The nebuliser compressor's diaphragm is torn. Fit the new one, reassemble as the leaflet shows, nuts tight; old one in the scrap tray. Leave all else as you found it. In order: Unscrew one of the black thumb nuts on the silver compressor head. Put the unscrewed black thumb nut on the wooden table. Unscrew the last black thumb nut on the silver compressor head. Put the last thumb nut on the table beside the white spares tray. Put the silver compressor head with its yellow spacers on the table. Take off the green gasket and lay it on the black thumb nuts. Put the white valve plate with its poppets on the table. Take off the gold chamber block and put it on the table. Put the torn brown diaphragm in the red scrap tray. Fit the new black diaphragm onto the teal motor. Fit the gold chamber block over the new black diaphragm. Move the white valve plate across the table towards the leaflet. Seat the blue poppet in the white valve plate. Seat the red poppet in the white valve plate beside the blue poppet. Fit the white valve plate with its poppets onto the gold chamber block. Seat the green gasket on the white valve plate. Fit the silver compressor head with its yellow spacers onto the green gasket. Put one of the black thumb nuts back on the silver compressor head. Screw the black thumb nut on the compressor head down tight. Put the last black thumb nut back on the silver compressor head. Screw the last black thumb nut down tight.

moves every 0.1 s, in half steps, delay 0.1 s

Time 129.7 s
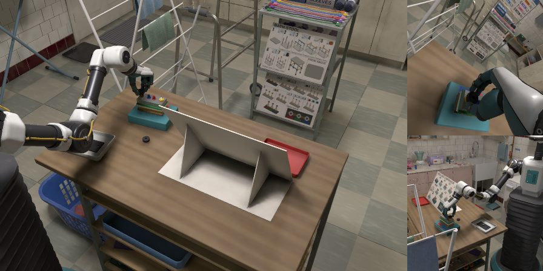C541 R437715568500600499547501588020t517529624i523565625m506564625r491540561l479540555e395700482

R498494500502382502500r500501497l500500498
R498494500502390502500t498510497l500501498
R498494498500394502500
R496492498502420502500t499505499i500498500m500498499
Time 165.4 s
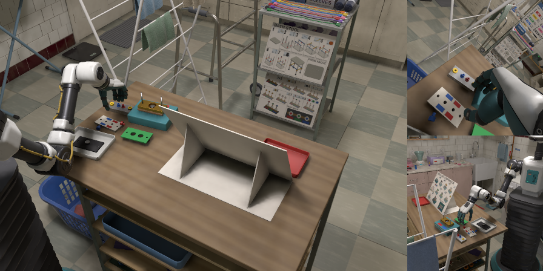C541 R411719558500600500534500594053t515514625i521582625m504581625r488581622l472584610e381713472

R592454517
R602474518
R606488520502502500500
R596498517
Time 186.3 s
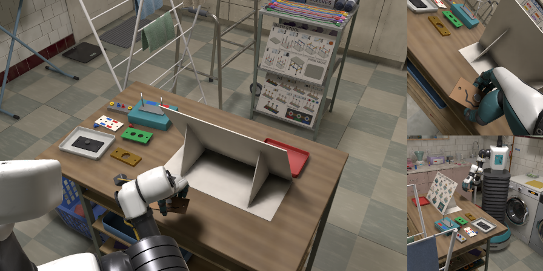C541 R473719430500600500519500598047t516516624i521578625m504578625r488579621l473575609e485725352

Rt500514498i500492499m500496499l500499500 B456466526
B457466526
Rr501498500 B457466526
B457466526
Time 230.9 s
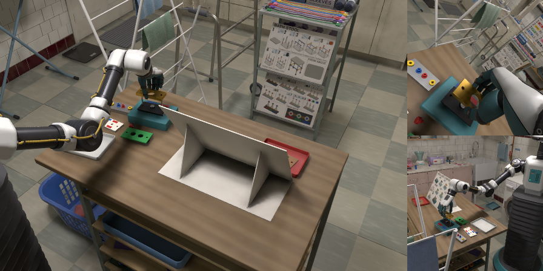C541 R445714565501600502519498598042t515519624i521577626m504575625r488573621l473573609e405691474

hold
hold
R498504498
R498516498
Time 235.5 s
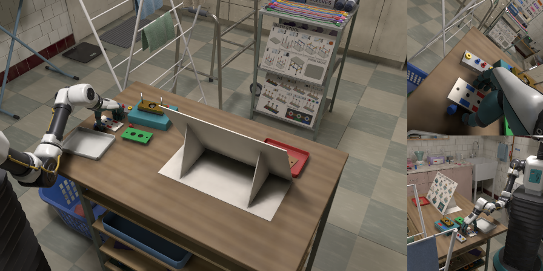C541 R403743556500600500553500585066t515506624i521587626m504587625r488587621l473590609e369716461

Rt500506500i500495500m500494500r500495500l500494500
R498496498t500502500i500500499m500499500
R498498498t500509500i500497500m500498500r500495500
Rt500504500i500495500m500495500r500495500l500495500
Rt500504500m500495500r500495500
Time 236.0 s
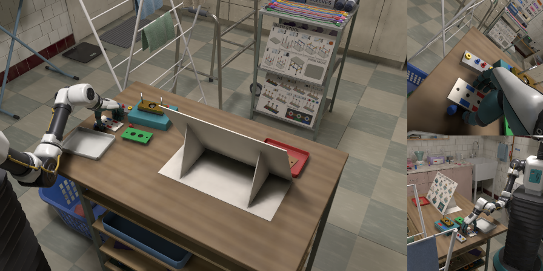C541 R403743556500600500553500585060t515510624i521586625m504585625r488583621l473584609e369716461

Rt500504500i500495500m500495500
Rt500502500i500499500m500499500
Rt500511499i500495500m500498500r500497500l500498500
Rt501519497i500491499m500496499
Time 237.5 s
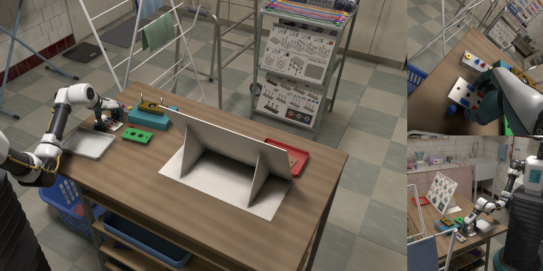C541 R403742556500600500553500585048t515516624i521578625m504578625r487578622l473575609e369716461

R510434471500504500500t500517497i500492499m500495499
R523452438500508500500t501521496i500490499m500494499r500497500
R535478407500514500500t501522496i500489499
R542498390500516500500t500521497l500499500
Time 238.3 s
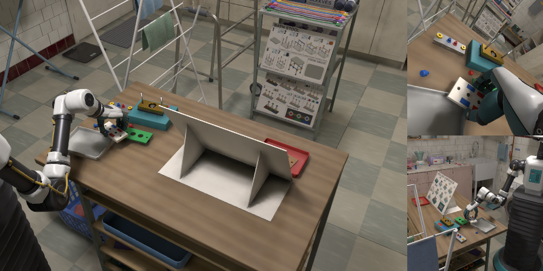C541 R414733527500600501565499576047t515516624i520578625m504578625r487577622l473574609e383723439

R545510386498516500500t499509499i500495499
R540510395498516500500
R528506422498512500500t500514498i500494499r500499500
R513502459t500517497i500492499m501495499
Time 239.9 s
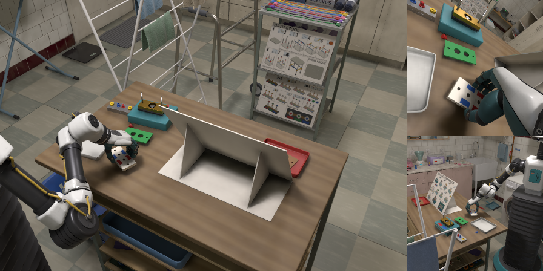C541 R425736499500600499575501566048t515515624i521578625m504578625r488577622l473574609e412709405

R496512502498502498500t501517497i500492499
R496528504494504494500i500491499
R496534504i500492499
R496528502496502496500t500512498i500493499m500496499
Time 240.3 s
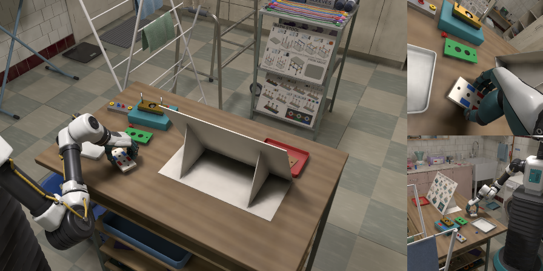C541 R425739499501600497576501565047t515516624i521578625m504578625r488577622l473574609e407714407

R498516500498500496500t500505500i500497500m500498500r500499500
R498506500t500499500i500501500m500501500r500501500l500501500
R498500500t500497500i500503500m500503500r500503500l500503500
Rt500496500i500505500m500505500r500506500l500506500
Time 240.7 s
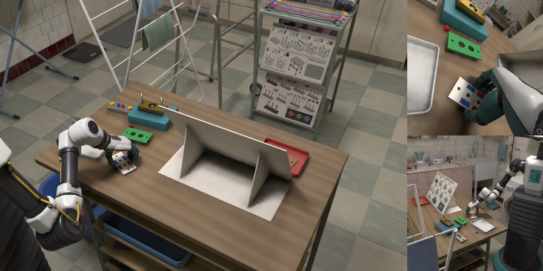C541 R425743500503600496576500564049t515514625i521578625m504579626r488577622l473574609e401717408

Rt500491500i500510500m500508500r500510500l500514500
Rt500493500i500511500
Ri500510500
Rt500499500
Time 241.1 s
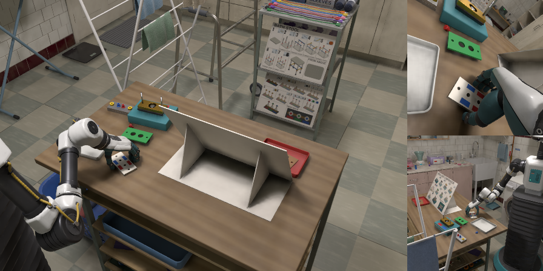C541 R425744500504600496576500565065t515507625i521587625m504586626r488587622l473589609e401717408

hold
Ri500499500
Ri500497500
Ri500496500
hold
R498494500i500497500
R498486500502500502500i500497500
R498472500504500504500
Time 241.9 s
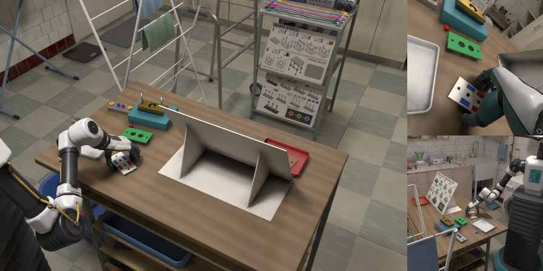C541 R425743500503600496576500564067t515506625i521588625m504587626r488588622l473589609e401717408

R500454500504500504500
R498450500504500504500
R498458500504500504500
R498474502
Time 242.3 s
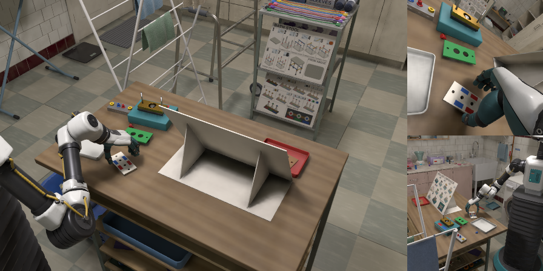C541 R425735500501600499576500564067t515506625i521587625m504587626r488588622l473589609e409712407

R498486502
hold
hold
hold
Rt500499500i500503500m500496499r500499500
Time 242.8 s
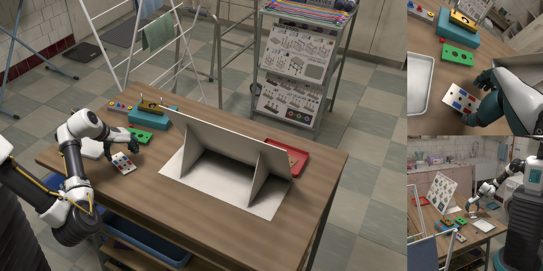C541 R425733500500600500576500564067t515506625i521587625m504587626r488588622l473589609e414708407

Rt500494501i498508501m500481491r500487498l500497501
Rt500487500i496514500m501461471r501463482l504470498
Rt500485498i495514498m502463456r502455457l507450478
Rt500489498i496509498r502470451l505458455
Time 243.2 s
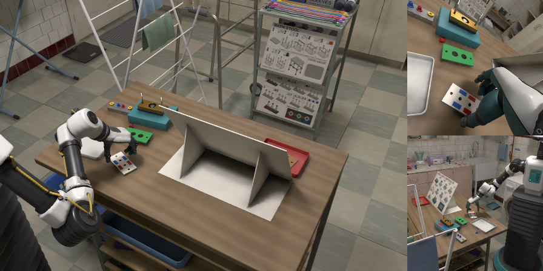C541 R425733500500600500576500564067t515496625i518599626m505555606r488559611l476569610e414708407

Rr501490466l501483456
Rm501498493l499499474
Rm500500495r500500496l500501494
R496498502t500504501i500492502l501500497
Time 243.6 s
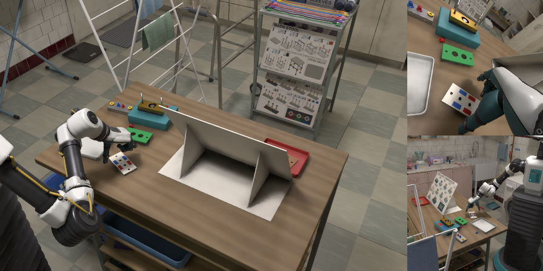C541 R425733500500600500576500564071t515488623i515605624m506543577r490540568l478539562e414708407

R491496509500494498500t500516501i500483501m500501498
R485494517500488496500i500484501r500500499
R476492532498480496500t500512500i500489500
R469492543496474494500t500511500i500488500
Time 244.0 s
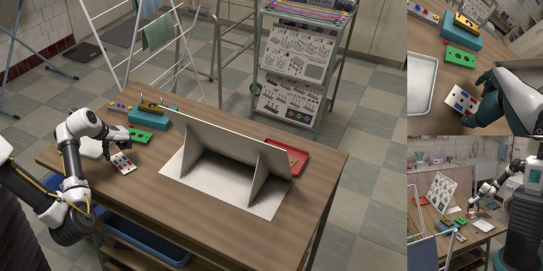C541 R424733502501600499573499569048t515503624i515589625m506544574r490540566l479539560e411711408

R464490547495470492500t500514500i500488500
R464490547495470490500t500513500i500489500
R466488547495470492500t500510500i500488500
R466490547495470492500t500509500i500495500
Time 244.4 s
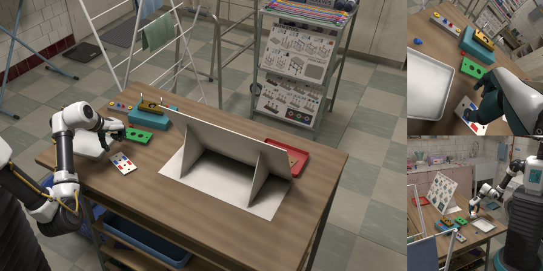C541 R417731511507600497557499582027t515517624i515575625m506544574r490540566l479539560e397720420

R465490545495468492500t500508500i500494500
R463490545495468492500t500501499i500495499
R465490545497470492500t500502500i500497500
R465492545497470490500t500503499i500496499l500500499
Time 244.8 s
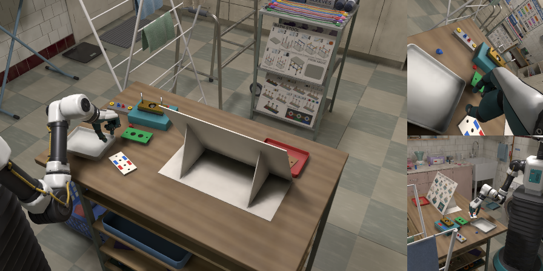C541 R411730521513599495537500593016t515524624i515567625m506544574r490540566l479539560e386723433

R467496543499470488500t500502500i500500501
R467498539499470488500t500503499i500496499
R469502537501472488500t500500501i500501500
R469506537501472486500
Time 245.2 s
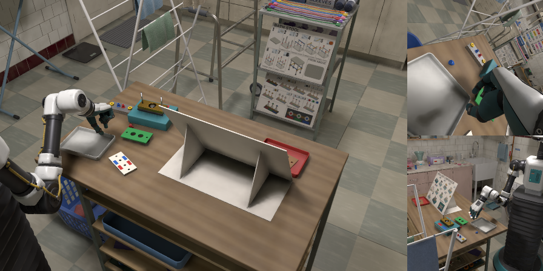C541 R405729530522598497517499599012t515527624i515565625m506544574r490540566l478539559e376724441

R471508534503472486500
R469506535503472486500
R469506535503472486500
R469506537501472484500
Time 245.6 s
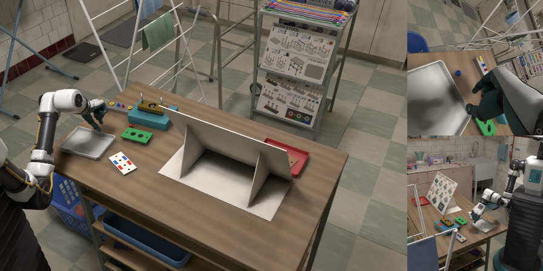C541 R400731537531595504497497600014t515526625i515566625m506544574r490540566l478539559e368724446

R471506536501472484500
R471506536503470486500
R471506534503470486500
R471506534501472486500
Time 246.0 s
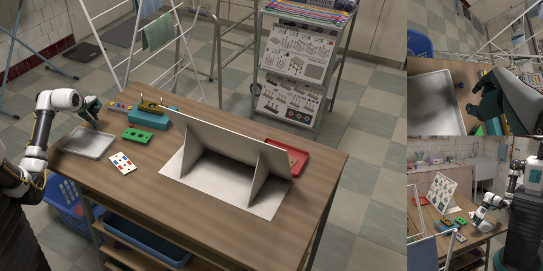C541 R394733546540591511476498597014t515526625i515566625m506544574r490540566l478539559e362722449

R474504528501478488500
R481502520501484492500
R489500509502490496500
hold
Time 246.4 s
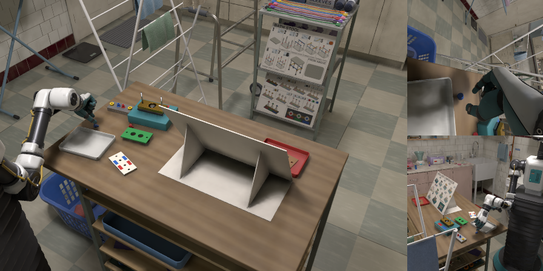C541 R390734551545588518462500593014t515526625i515566625m506544574r490540566l478539559e358721452

hold
hold
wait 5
R498508498
R498520498
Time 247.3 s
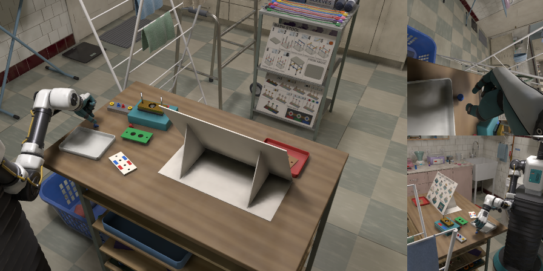C541 R390735552545587519461500592014t515526625i515566625m506544574r490540566l478539559e358721452

R498532498500498500500
R500534498
R500528498
R498516498
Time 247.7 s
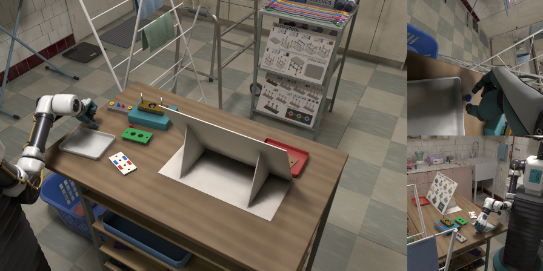C541 R390742551544588519461500592014t515526625i515566625m506544574r490540566l478539559e359722450

hold
hold
hold
R498498498t500507499i500496500
hold
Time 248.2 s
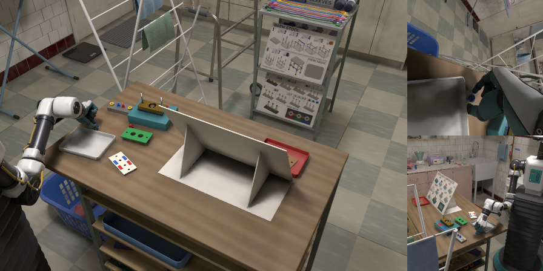C541 R390743552544587519461500592014t515527625i515566625m506544574r490540566l478539559e359722449

Rt500506500i500496500
Rt500504500i500496500
Rt500503500i500496500
Rt500501500i500499500
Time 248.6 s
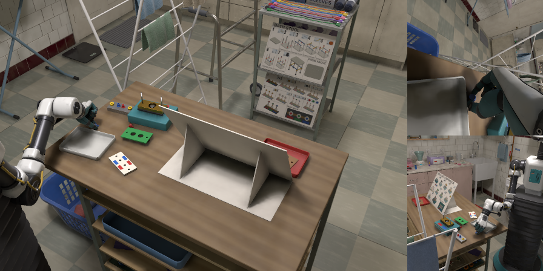C541 R390743552544588519461500592005t515533625i515562626m506544574r490540566l478539559e359722449

Rt500505498i500495498m500500498r500501499
Rt501507498i501494498m500500497r500500497l501500497
Rt500508498i501493498m500500497
Rm500500497r500500497
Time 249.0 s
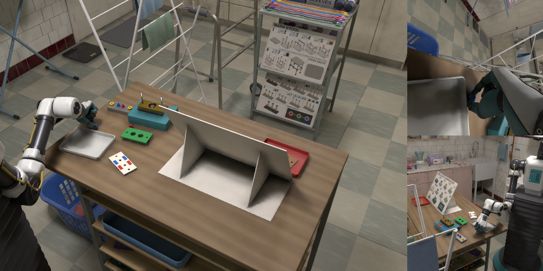C541 R390743552544588519461500592004t515534624i516561625m506544572r490540564l479539558e359722449

Rm500500497r500500497l501501497
Rm500500497
Rt501507498m500500497r500500497
Rm500500497l500501498
hold
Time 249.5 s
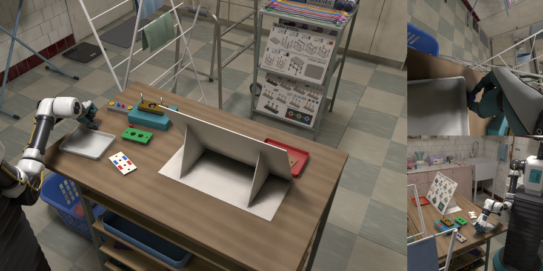C541 R390743552544588519461500592003t515534624i515561625m506544568r490540560l479540554e359722449

Rm500500497r500501498
R498492498
R498484498
R498472500
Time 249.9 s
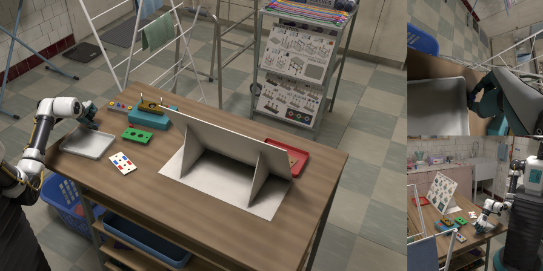C541 R390743551544588519461500592003t515534624i515561625m507544565r490541558l479541553e359722449

R498466498r500502499l500501500
R502466494500504502500
R505470488500510506500
R513476481499520512500
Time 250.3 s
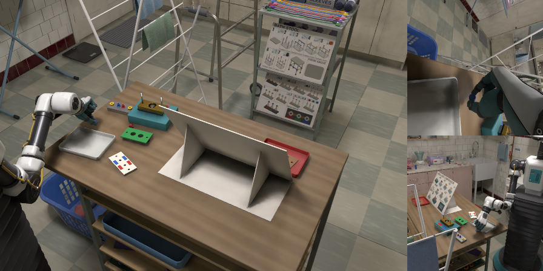C541 R390738551544588519461500592003t515534624i515561625m507544564r490542557l478541552e359722451

R518482475499526516500
R522484468499530518500
R523486466500532520500
R523484466500534520500
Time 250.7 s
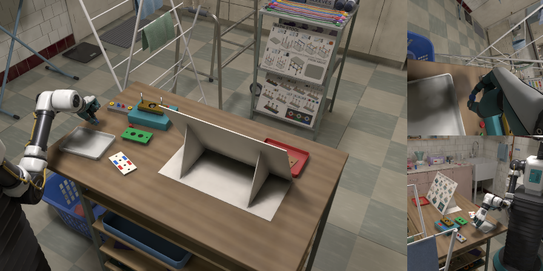C541 R394735546537592512477497597003t515534624i515561625m507544564r490542557l478541552e362722449

R523486466500532520500
R521486466500532520500
R523486466500532520500
R523484466500534520500
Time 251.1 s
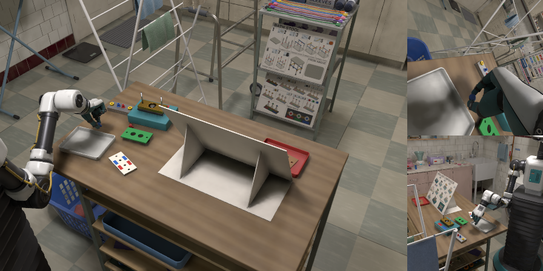C541 R398732539525597505501495600003t515534624i515561625m507544564r490542557l478541552e368723446

R523486466500532520500
R523486466500532520500
R523486466499532518500
R523488466501532518500
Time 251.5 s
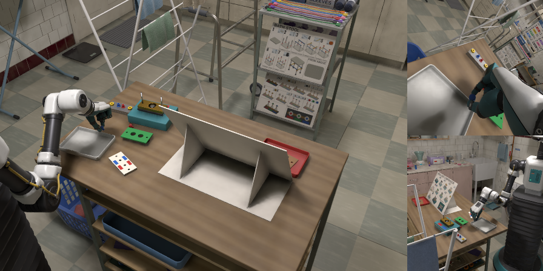C541 R403730532511599501525496597003t515534624i515561625m507544564r490542557l478541552e376723442

R521490466505532518500
R520494468509532515500
R518498469511534513500
R518500469515534511500
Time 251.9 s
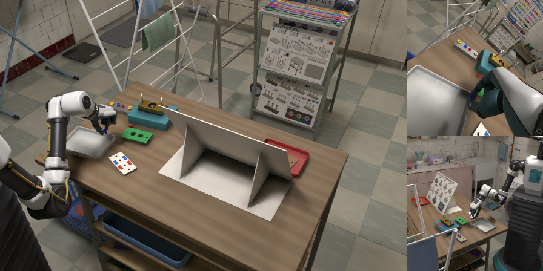C541 R407729526499600503546497589003t515534624i515561625m507544564r490542557l478541552e385723435

R518500471517532511500
R516502471517532509500
R516502469517532509500
R516504469517532509500
